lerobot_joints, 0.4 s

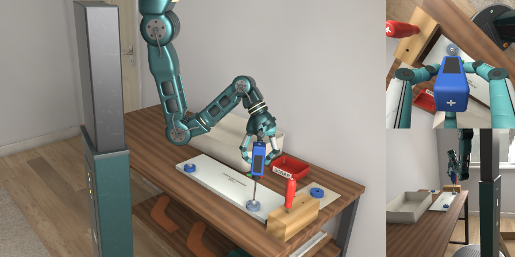R joints 35 6 133 -20 -99 -159, 359 -226 997, 1 -3 -100, -40 91 -3, 40, tips 0 -27 152, 28 16 151, -22 13 151. Torso joints 759. Base. Camera -271 -1046 1548, 39 83 -41, 90 -43 1
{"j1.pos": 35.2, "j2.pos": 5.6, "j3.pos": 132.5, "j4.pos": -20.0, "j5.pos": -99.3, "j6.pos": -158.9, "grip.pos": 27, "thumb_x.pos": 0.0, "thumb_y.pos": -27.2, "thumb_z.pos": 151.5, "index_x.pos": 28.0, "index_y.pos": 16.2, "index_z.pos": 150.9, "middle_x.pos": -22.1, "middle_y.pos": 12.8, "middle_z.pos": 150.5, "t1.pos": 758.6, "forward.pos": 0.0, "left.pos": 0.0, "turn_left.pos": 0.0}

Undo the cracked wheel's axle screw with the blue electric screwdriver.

{"j1.pos": 35.3, "j2.pos": 5.1, "j3.pos": 131.6, "j4.pos": -19.6, "j5.pos": -98.6, "j6.pos": -158.5, "grip.pos": 17, "thumb_x.pos": 0.0, "thumb_y.pos": 2.8, "thumb_z.pos": 136.5, "index_x.pos": -8.1, "index_y.pos": -4.9, "index_z.pos": 129.9, "middle_x.pos": 9.5, "middle_y.pos": -6.0, "middle_z.pos": 129.1, "t1.pos": 758.0, "forward.pos": 0.0, "left.pos": 0.0, "turn_left.pos": 0.0}
